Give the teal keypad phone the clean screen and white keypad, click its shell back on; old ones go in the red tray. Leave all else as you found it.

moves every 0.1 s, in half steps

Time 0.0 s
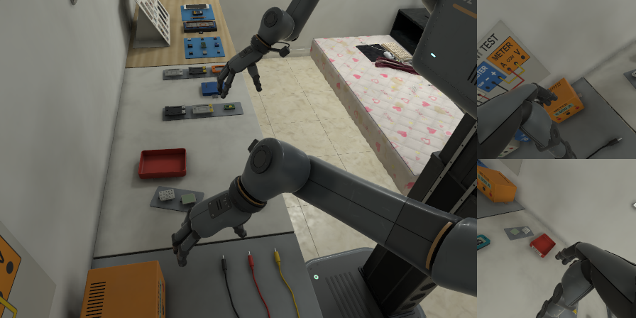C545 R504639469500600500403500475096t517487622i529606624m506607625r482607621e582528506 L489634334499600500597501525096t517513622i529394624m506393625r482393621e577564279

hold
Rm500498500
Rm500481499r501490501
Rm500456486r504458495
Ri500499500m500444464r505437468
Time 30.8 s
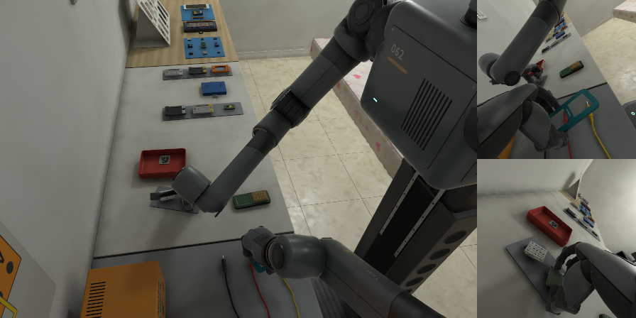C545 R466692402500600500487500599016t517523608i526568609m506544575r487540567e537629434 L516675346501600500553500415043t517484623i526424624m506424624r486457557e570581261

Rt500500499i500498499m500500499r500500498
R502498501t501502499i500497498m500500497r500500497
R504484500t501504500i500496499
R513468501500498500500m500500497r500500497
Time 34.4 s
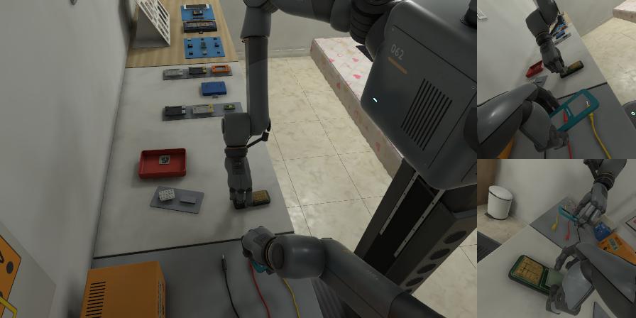C545 R507689402500600500510500401016t517523608i526567609m506544565r487542558e516569475 L516675346501600500553500415043t517483623i526424625m506424624r486457557e570581261

R504512500
R504514502
R502510501
hold
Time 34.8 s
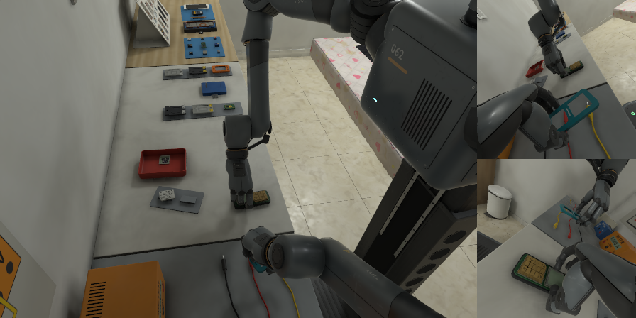C545 R507692402500600500509500400016t517523608i526567609m506544565r487542558e517572476 L516675346501600500553500415043t517483623i526424625m506424624r486457557e570581261

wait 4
Rt500501499i500498499
Rt500499500i500499500
Ri500501500
Rt500498500i500502500
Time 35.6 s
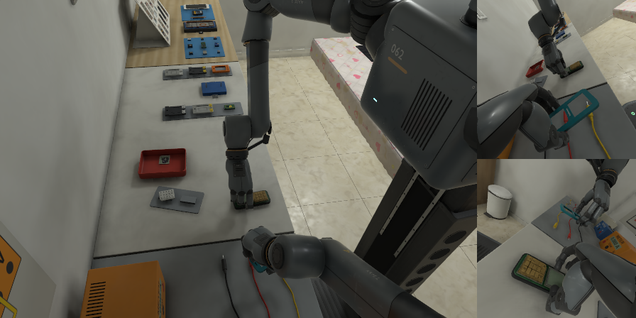C545 R507692402500600500509500400017t517523608i526567609m506544565r487542558e517572476 L516675346501600500553500415043t517483623i526424625m506424624r486457557e570581261

Rt500497500i500503500
Rt500496500i500504500
Rt500493500i501508500m500500504r500499503
Rt500496500m500500506r500499505
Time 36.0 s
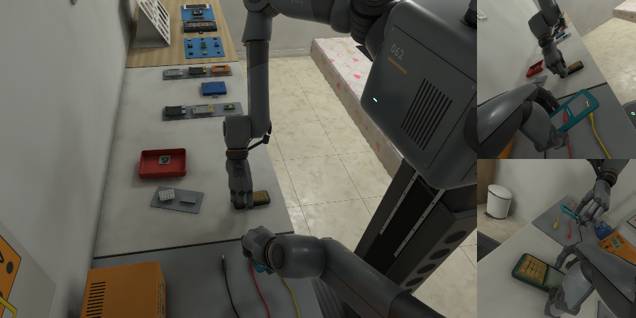C545 R507692402500600500509500400025t517517608i526574609m506544567r487541560e517572476 L516675346501600500553500415043t517483623i526424625m506424624r486457557e570581261

Rm500500506r500499506
Rm500500505r500499505
Rm500500504
R500498500r500500502
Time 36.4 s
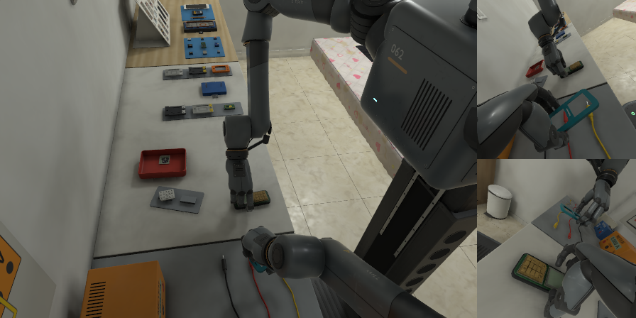C545 R507692402500600500509500400028t517516608i527577609m506544574r487540566e517572476 L516675346501600500553500415043t517483623i526424625m506424624r486457557e570581261

R504488500
R512472503r500500501
R532468508
R555478515500502500500
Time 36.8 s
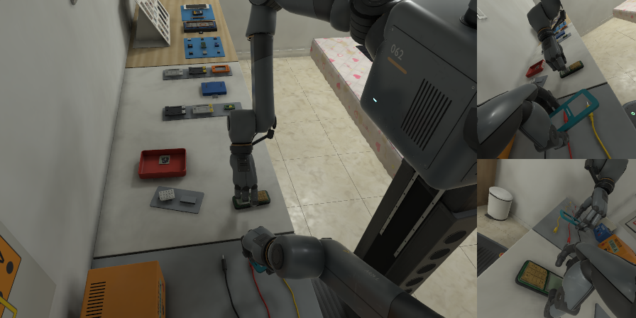C545 R512687403500600500509500400028t517516608i527577609m506544575r487540567e520569479 L516675345501600500553500415043t517483623i526424625m506424624r486457557e570581261

R556496517
R533514513
R515518505
R504512500
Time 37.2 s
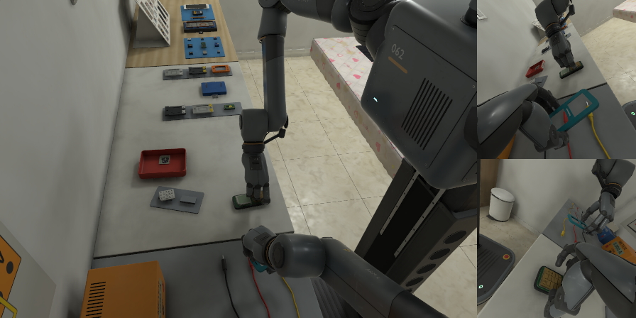C545 R519689405500600500508500400028t517516608i527577609m506544575r487540567e527574486 L516675346500600500553500415043t517483623i526424625m506424624r486457557e570581261

hold
hold
hold
hold
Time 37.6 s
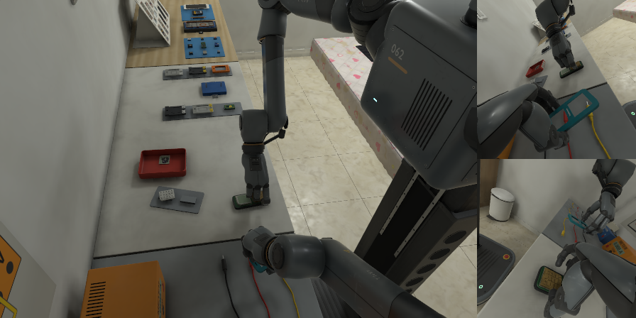C545 R519689405500600500508500400028t517516608i527577609m506544575r487540567e527574486 L516675346500600500553500415043t517483623i526424625m506424624r486457557e570581261

hold
hold
R500504500t500501500i500499500
R502510501t501504499i500496499m500500498r500500498
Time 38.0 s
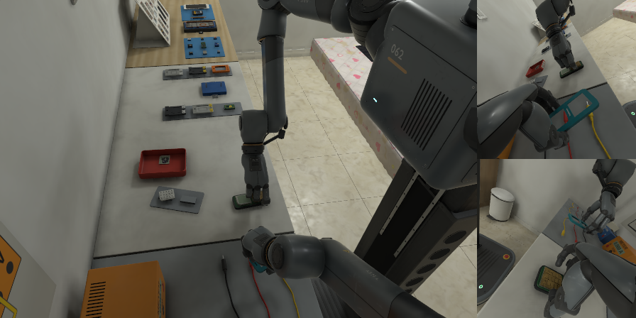C545 R518690405500600500508500400027t517517608i527576609m506544575r487540567e527574486 L516675345501600500553500415043t517483623i526424625m506424624r486457557e570581261

R502512501t500501500i500499500m500500501r500500501
R500510500t500503499i500497499m500500499r500500499
R500506500t500501500i500499500m500500501r500500501
R500502500i500498500
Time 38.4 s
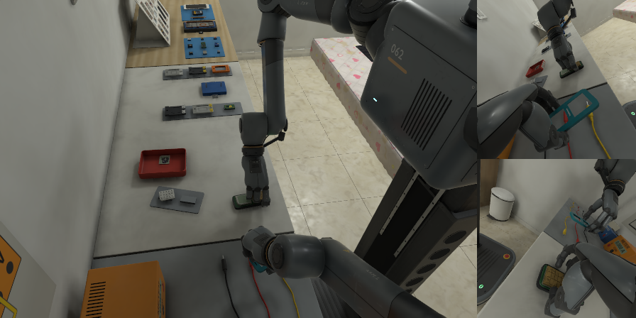C545 R519692405500600500508500400023t517519607i526573609m506544574r487540566e527576486 L516675346501600500553500415043t517483623i526424625m506424624r486457557e570581261

Ri500500501
Rt500499500
Rt500502500i500497500
Rt500504500i500495499
Ri500495499
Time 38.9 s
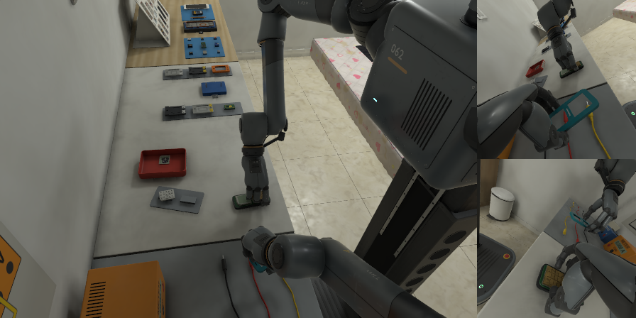C545 R519692405500600500508500400019t517522607i526570609m506544575r487540567e527576486 L516675346501600500553500415043t517483623i526424625m506424624r486457557e570581261

Rt500504500i500495500
Ri500496500
Rt500502500
Rt500499500i500499500
Rt500501499i500497499m500500497r500500498
Rr500500497
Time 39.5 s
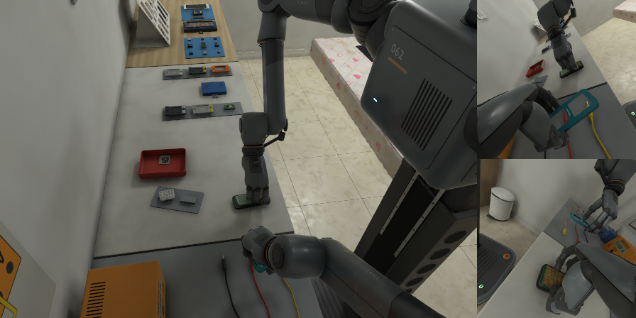C545 R519691405500600500508500400016t517523608i526566609m506544574r487540566e527576486 L516675346501600500553500415043t517483623i526424625m506424624r486457557e570581261

Rt501504499i500496499m500500497
Rm500500497r500500497
Rt500504499m500500497r500500497
Rm500500497
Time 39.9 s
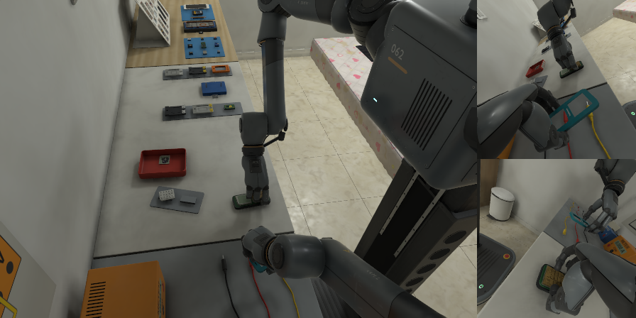C545 R519691405500600500508500400015t518524608i526566609m506544570r487540562e527576486 L516675346501600500553500415043t517483623i526424625m506424624r486457557e570581261

Rm500500497r500500497
R500498500
R499492502m500500497r500501498
R492480503
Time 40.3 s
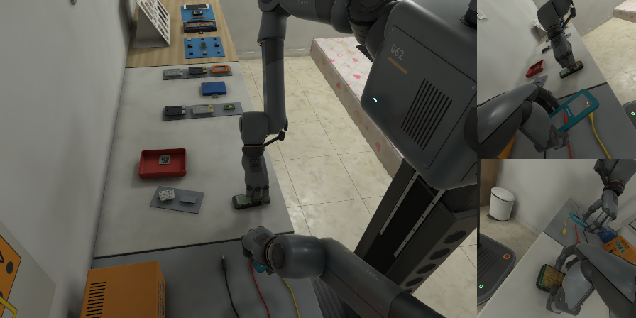C545 R519691406500600500508500400015t517524608i526566609m506544567r487541559e527575486 L516675346501600500553500415043t517483623i526424625m506424624r486457557e570581261

R480468506500502500500
R453466516500514500500r500501499
R426470525500530500500
R408482532500550500500
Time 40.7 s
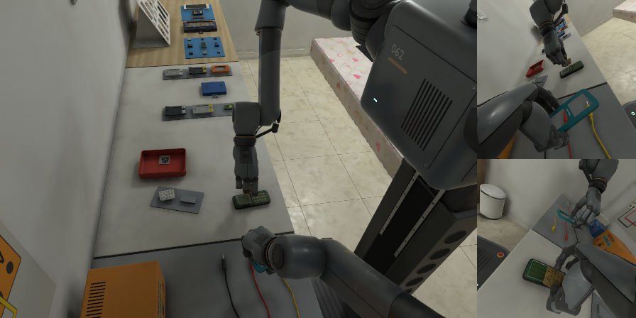C545 R509684409500600500498500400015t517524608i526566609m506544565r487542558e527568487 L516675345501600500553500415043t517483623i526424625m506424624r486457557e570581261

R398494538500566500500
R393500545500574500500e561562535
R386500546502578501500e551562524
R380498545501582503500e540570510
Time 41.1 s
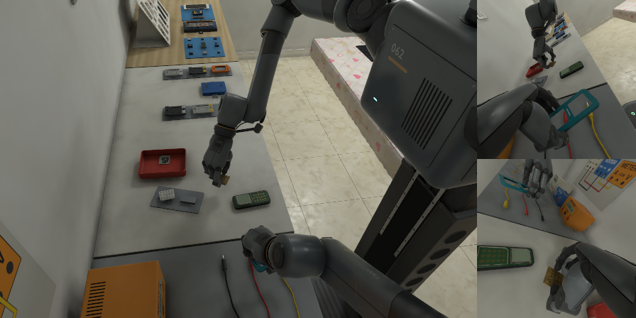C545 R487683417501600500448501414015t517524608i526566609m506544565r487542558e538579493 L516675346500600500553500415043t517483623i526424625m506424624r486457557e570581261

R377498546499586502500e529574498
R374500547499588502500e512574484
R374500547501588503500e494570471
R383500542501584503500e483564461
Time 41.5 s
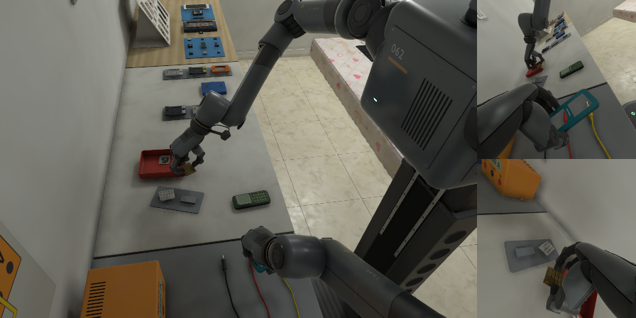C545 R460683427501600500408501461015t517524608i526566609m506544565r487542558e540593490 L516675346500600500553500415043t517483623i526424625m506424624r486457557e570581261

R397498536501572503500e476554456
R423500528501556503500e477540460
R449500518501538503500
R473500510502520501500
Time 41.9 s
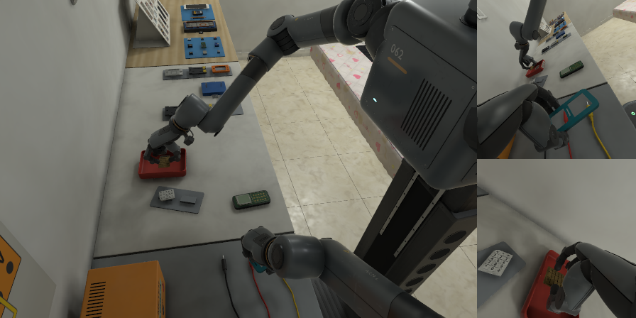C545 R443684433500600500400500503015t517524608i526566609m506544565r487542558e536601483 L516675345501600500553500415043t517483623i526424625m506424624r486457557e570581261

R489498504502508501500
hold
hold
hold
hold
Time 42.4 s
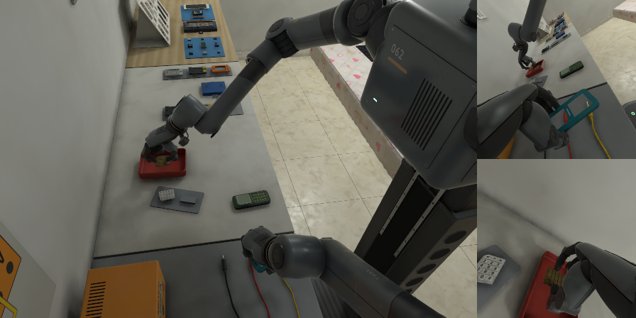C545 R442683434500600500400500506015t517524608i526566609m506544565r487542558e535602482 L516675346501600500553500415043t517483623i526424625m506424624r486457557e570581261

R500518500
R500536500
R502542501
R500536500
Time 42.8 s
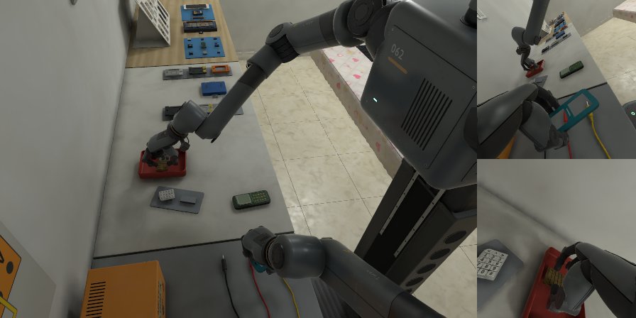C545 R442689434500600500400500506015t517524608i526566609m506544565r487542558e535605479 L516675346501600500553500415043t517483623i526424625m506424624r486457557e570581261

R500528500499498502500
R500518500
R500508500
hold
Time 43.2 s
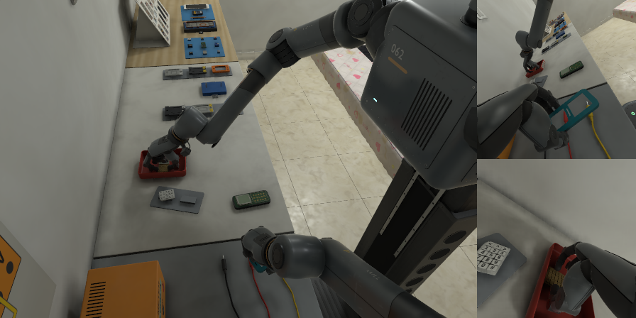C545 R442693434500600500400500505015t517524608i526566609m506544565r487542558e535607477 L516675346500600500553500415043t517483623i526424625m506424624r486457557e570581261

hold
Rt501502499i500496499
Rt500501500i500499500
Rt500499500i500501500
Rt500498500i500502500
Rt500497500i500503500
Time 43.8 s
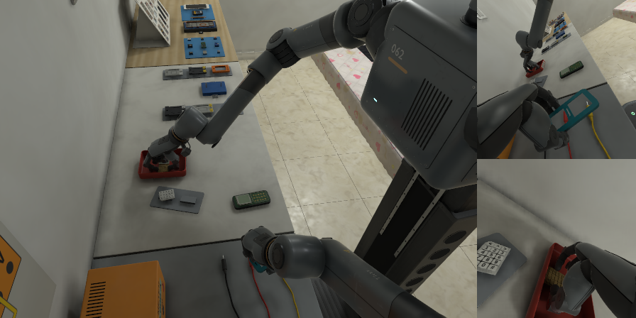C545 R442694434500600500400500505016t517523608i526567609m506544565r487542558e535608477 L516675346501600500553500415043t517483623i526424625m506424624r486457557e570581261

Rt500497500i500503500
Rt500495500i501507501m500500502r500500501
Rt500494499i501510500m500500505r500499505
Ri501510500m500500506
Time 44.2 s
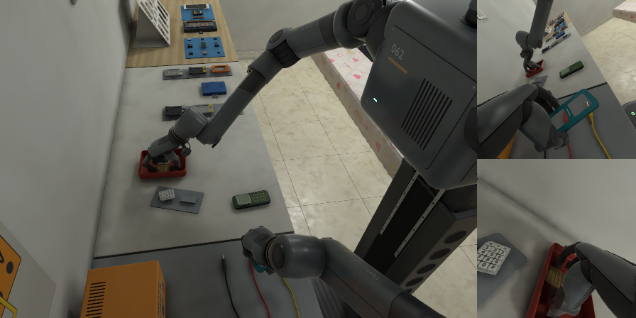C545 R442693434499600500400500505024t517518608i526573609m506544567r487542560e535608477 L516675346501600500553500415043t517483623i526424625m506424624r486457557e570581261

Rt500498500i501508500m500500506r500499505
Ri500502500m500500505r500499504
R500498500i500498500
R500492500i500497500r500500502
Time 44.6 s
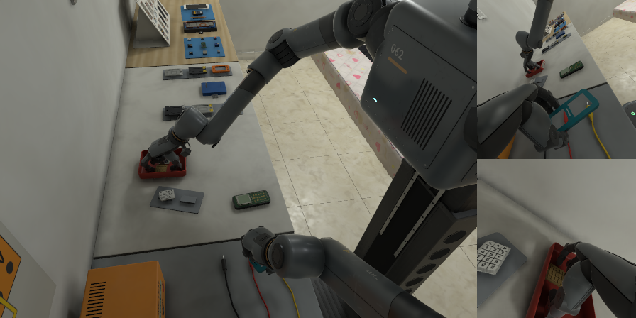C545 R442694434500600500400500505029t517516608i527579609m506544574r487540565e535608477 L516675346501600500553500415043t517483623i526424625m506424624r486457557e570581261

R501472498i500497500r500500501
R502454496500496500500
R505450485500474500500
R508460468501448498500
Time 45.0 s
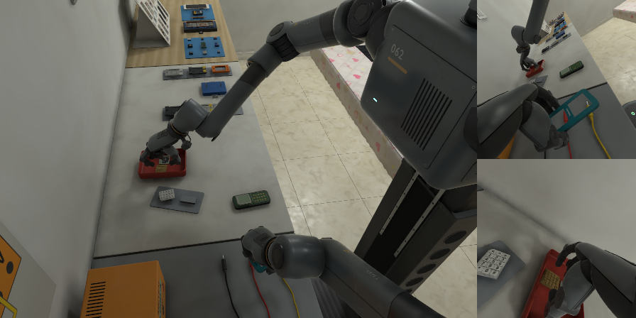C545 R442686432499600500400499498028t517516608i527576609m506544574r487540566e535603481 L516675346501600500553500415043t517483623i526424625m506424624r486457557e570581261

R510476454501424498500e472440513
R511490448500414500500e456432499
R507496457500426500500e452436489
R504496467500444500500
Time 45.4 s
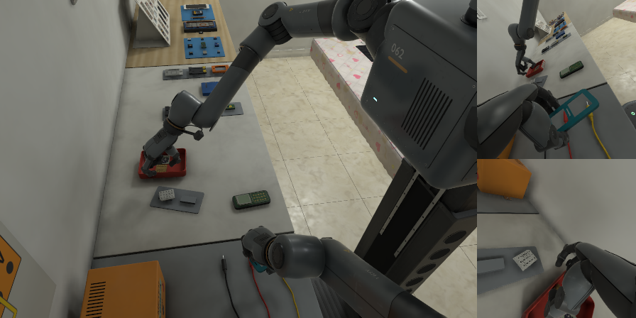C545 R444683422500600501416500445028t517516608i527576609m506544575r487540566e528590482 L516675346501600500553500415043t517483623i526424625m506424624r486457557e570581261

R506498472498452499500
R505496476500454500500e458456472
R505496476500454500500e472484474
R508498468501452498500e488518479
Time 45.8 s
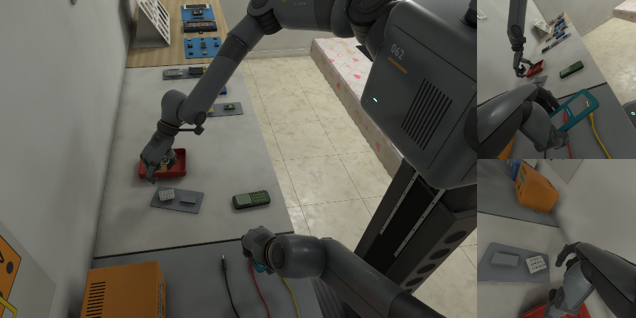C545 R445682417499600500440500420028t517516608i527576609m506544575r487540566e520582476 L516675345501600500553500415043t517483623i526424625m506424624r486457557e570581261

R509498467501450498500e497542479
R510498469501446498500e500552476
R510500465500432500500
R511506459500420500500
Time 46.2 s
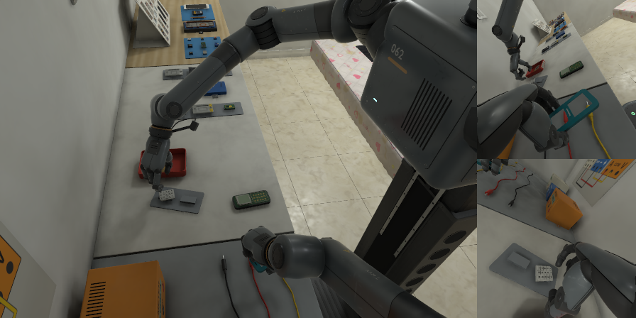C545 R447682410500600500478500403028t517516608i527576609m506544575r487540566e519592470 L516675346500600500553500415043t517483623i526424625m506424624r486457557e570581261

R507512461500432500500
R505520469500454500500
R505530485500478500500
R503532493
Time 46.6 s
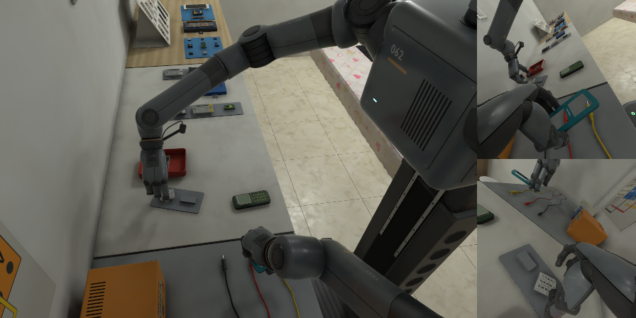C545 R448686403500600499514500401028t517516608i527576609m506544575r487540566e514598457 L516675345501600500553500415043t517483623i526424625m506424624r486457557e570581261

R503522499
R500508500502500501500
hold
hold
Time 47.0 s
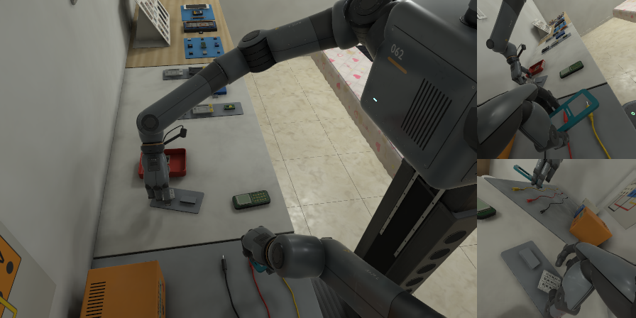C545 R449689403500600500514500401028t517516608i527576609m506544575r487540566e514599455 L516675346501600500553500415043t517483623i526424625m506424624r486457557e570581261

hold
R500498500
hold
hold
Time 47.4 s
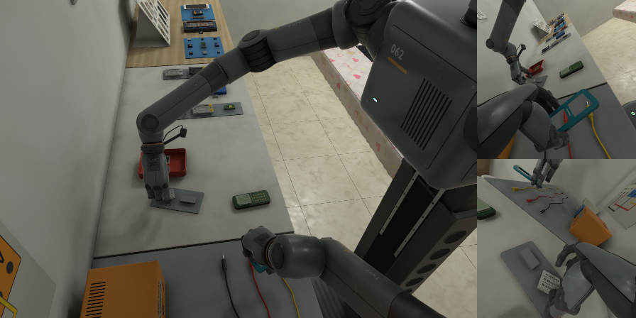C545 R449689403500600500514500401028t517516608i527576609m506544575r487540566e514599455 L516675346501600500553500415043t517483623i526424625m506424624r486457557e570581261

R499506506500504500500t501503500i500497500
R500512513500506500500t501503499i500498499
R501514512t500502500i500498500
R500512504500502500500t500502500i500498500
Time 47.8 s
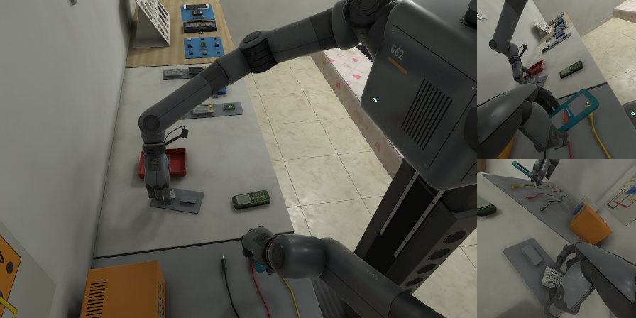C545 R448691405500600500512500401024t517519608i526574609m506544575r487540566e515600455 L516675346501600500553500415043t517483623i526424625m506424624r486457557e570581261

Rt499500500i500500501
hold
hold
hold
Rt501503500i500497500
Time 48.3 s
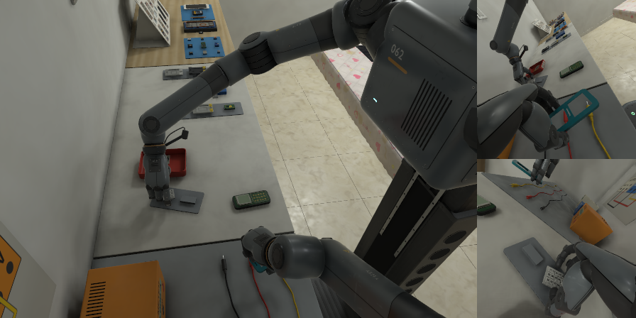C545 R449692405500600500511500401024t517519608i526574609m506544575r487540566e515601455 L516675346501600500553500415043t517483623i526424625m506424624r486457557e570581261

Rt501505500i500495500
Ri499495500
Rt500503500i500495500
Ri500495500
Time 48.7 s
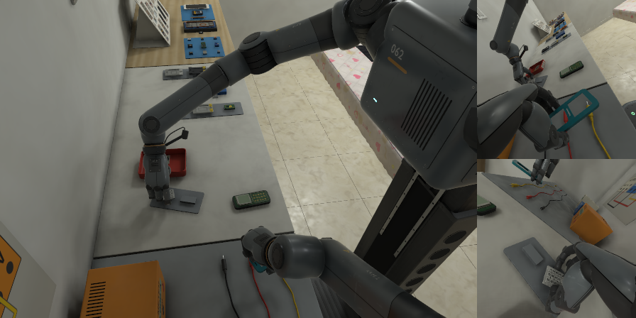C545 R448692405500600500511500401017t518523608i526569609m506544575r487540566e515601455 L516675346501600500553500415043t517483623i526424625m506424624r486457557e570581261

Rt500499500i500499500
Rt500500499i500498498
Rt501502499i500497498m500500497r500500497
Rt500502499
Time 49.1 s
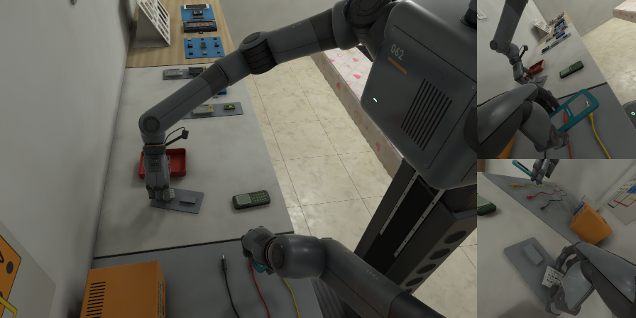C545 R448692405500600500511500401017t517522608i526567609m506544574r487540566e515600455 L516675346501600500553500415043t517483623i526424625m506424624r486457557e570581261

Rt500504499i499495499m500500497r500500497
Rm500500497r500500497
Rm500500497r500500497
Rm500500497r500500497
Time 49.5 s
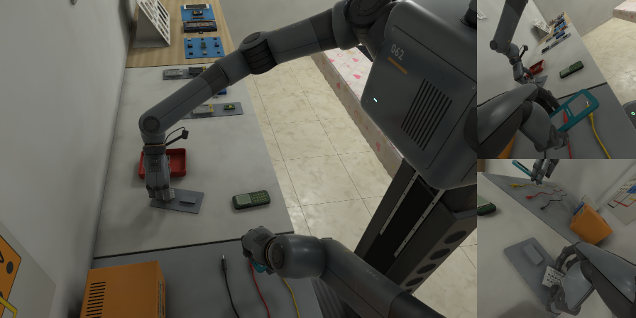C545 R449692405500600500511500401017t517523608i526568610m506544570r487540562e515600455 L516675346501600500553500415043t517483623i526424625m506424624r486457557e570581261

R500498500
R504486500m500500497r500501498
R513470500
R539462503e514468564
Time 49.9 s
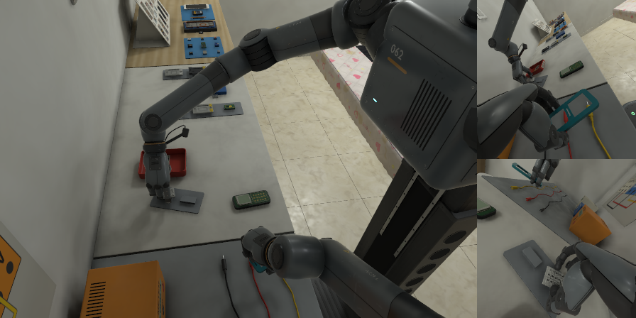C545 R449690405500600500511501401017t517523608i526568610m506544567r487541559e515599459 L516675345501600500553500415043t517483623i526424625m506424624r486457557e570581261

R567462503m500501499r500501499
R600476503
R622490499498502499500
R631498499e548464573
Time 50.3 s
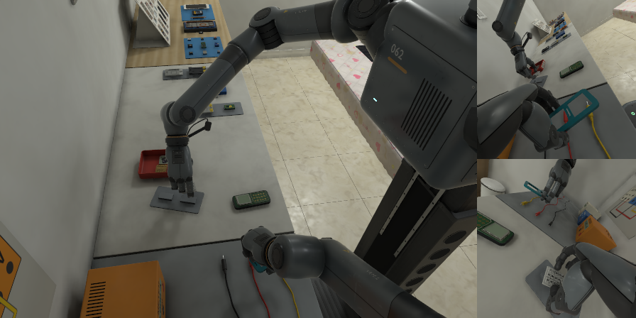C545 R469683405499600501510501401017t517523608i526568610m506545565r487542558e524591477 L516675346501600500553500415043t517483623i526424625m506424624r486457557e570581261

R629500498
R629500498
R630500497499500497500
R627500498
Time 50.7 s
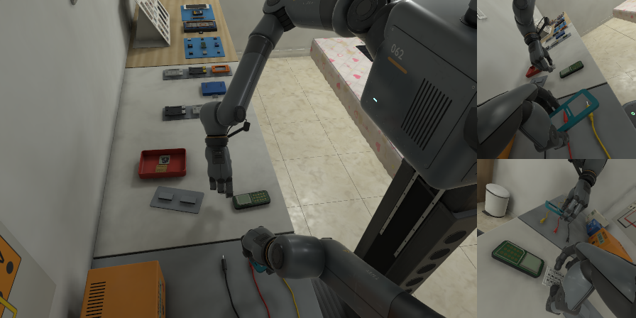C545 R493683405499600500510500400017t517523608i526568610m506545565r487542558e533584489 L516675346501600500553500415043t517483623i526424625m506424624r486457557e570581261

R619502500500502500500
R593510499
R564518499
R533528500
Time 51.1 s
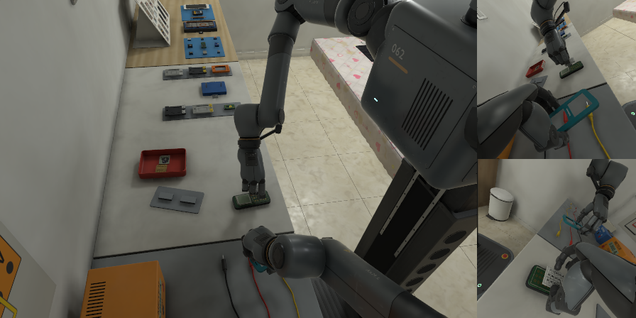C545 R517685405499600500509500400017t517523608i526568610m506545565r487542558e541583494 L517675346500600500553500415043t517483623i526424625m506424624r486457557e570581261

R516532499
R504522500
hold
hold
